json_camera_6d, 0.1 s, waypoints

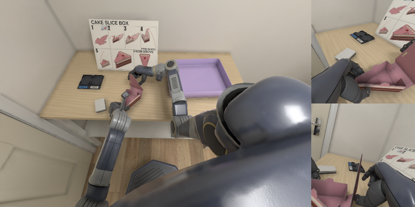R -128 -129 730, -59 54 59, -76 -61 -21, 25, tips 16 19 124, 15 75 125, 6 43 74, -9 41 66, -21 39 59. L -170 16 697, 31 -4 95, 92 29 -28, 27, tips 16 -28 124, 20 -72 126, 4 -69 125, -13 -66 121, -27 -67 109. Base. Camera 633, 0 -53 -85
{"right": {"position": [-0.128, -0.129, 0.730], "rotation": [-0.250, 0.577, -0.777, -0.765, -0.610, -0.207], "gripper": 0.025, "thumb": [0.016, 0.019, 0.124], "index": [0.015, 0.075, 0.125], "middle": [0.006, 0.043, 0.074], "ring": [-0.009, 0.041, 0.066], "little": [-0.021, 0.039, 0.059]}, "left": {"position": [-0.170, 0.016, 0.697], "rotation": [0.260, -0.958, -0.124, 0.916, 0.285, -0.283], "gripper": 0.027, "thumb": [0.016, -0.028, 0.124], "index": [0.020, -0.072, 0.126], "middle": [0.004, -0.069, 0.125], "ring": [-0.013, -0.066, 0.121], "little": [-0.027, -0.067, 0.109]}, "base": [0.000, 0.000, 0.000]}

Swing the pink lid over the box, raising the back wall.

{"right": {"position": [-0.128, -0.129, 0.730], "rotation": [-0.251, 0.577, -0.778, -0.764, -0.611, -0.207], "gripper": 0.026, "thumb": [0.016, 0.019, 0.124], "index": [0.015, 0.075, 0.125], "middle": [0.006, 0.043, 0.074], "ring": [-0.009, 0.041, 0.066], "little": [-0.021, 0.039, 0.059]}, "left": {"position": [-0.170, 0.016, 0.697], "rotation": [0.257, -0.956, -0.139, 0.915, 0.287, -0.283], "gripper": 0.026, "thumb": [0.017, -0.029, 0.124], "index": [0.020, -0.071, 0.126], "middle": [0.004, -0.068, 0.125], "ring": [-0.013, -0.066, 0.121], "little": [-0.027, -0.068, 0.109]}, "base": [0.000, 0.000, 0.000]}
